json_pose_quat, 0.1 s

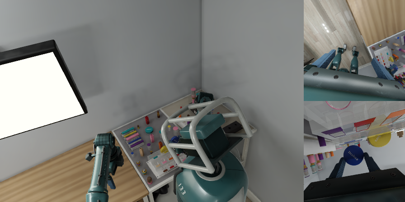R 236 -501 104, 61 -73 -31, 77 64 1, 57. L 415 -38 385, 0 0 -100, 0 -100 0, 110. Base. Camera 40 520 1253, 23 -75 -62, -97 -19 -13
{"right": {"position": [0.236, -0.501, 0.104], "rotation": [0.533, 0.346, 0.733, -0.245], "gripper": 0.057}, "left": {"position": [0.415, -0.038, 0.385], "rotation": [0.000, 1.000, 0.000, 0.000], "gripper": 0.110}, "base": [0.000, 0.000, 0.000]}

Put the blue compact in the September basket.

{"right": {"position": [0.236, -0.499, 0.102], "rotation": [0.532, 0.349, 0.731, -0.247], "gripper": 0.052}}
